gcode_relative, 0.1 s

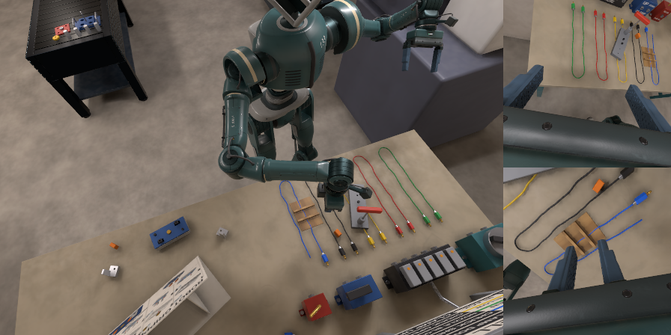R 524 -211 187, 2 0 -100, 78 -63 2, 29. L 343 339 321, 58 -45 -68, -42 -88 23, 110. Base. Camera 700 -551 1025, -45 22 -87, 55 83 -7

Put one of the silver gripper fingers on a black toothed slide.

T1 G91 G1 X-6.3 Y-7.2 Z-8.4
